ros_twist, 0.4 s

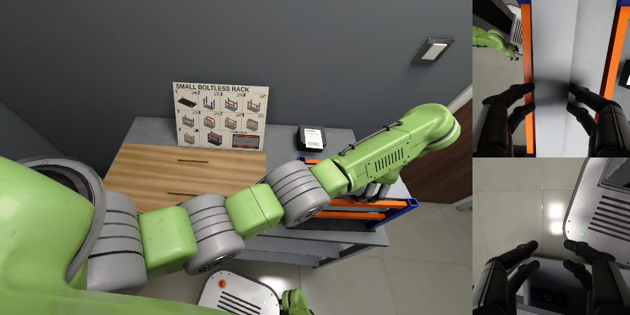R 158 -221 516, -1 -21 -98, -31 93 -19, 40, tips 18 -28 147, 18 28 147, -18 28 147, -18 -28 147. L 487 -224 1073, -5 7 -100, 95 31 -3, 51, tips 18 34 146, 18 -33 146, -18 -34 147, -18 33 146. Base. Head 20 55. Camera 101 22 1625, 54 20 -82, 34 -94 0

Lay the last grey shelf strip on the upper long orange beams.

right_twist: {linear: {x: 0.000, y: 0.000, z: 0.000}, angular: {x: 0.00, y: 0.00, z: 0.00}}
right_gripper: {position: 0.040}
right_thumb: {thumb_x: 0.000, thumb_y: 0.000, thumb_z: 0.000}
right_index: {index_x: 0.000, index_y: 0.000, index_z: 0.000}
right_middle: {middle_x: 0.000, middle_y: 0.000, middle_z: 0.000}
right_ring: {ring_x: 0.000, ring_y: 0.000, ring_z: 0.000}
left_twist: {linear: {x: 0.000, y: 0.001, z: 0.000}, angular: {x: 0.00, y: 0.00, z: 0.00}}
left_gripper: {position: 0.056}
left_thumb: {thumb_x: 0.000, thumb_y: 0.020, thumb_z: 0.002}
left_index: {index_x: 0.000, index_y: -0.023, index_z: 0.002}
left_middle: {middle_x: 0.000, middle_y: -0.023, middle_z: 0.002}
left_ring: {ring_x: 0.000, ring_y: 0.024, ring_z: 0.002}
cmd_vel: {linear: {x: 0.000, y: 0.000}, angular: {z: 0.000}}
head: {pan: 0.00, tilt: 0.00}
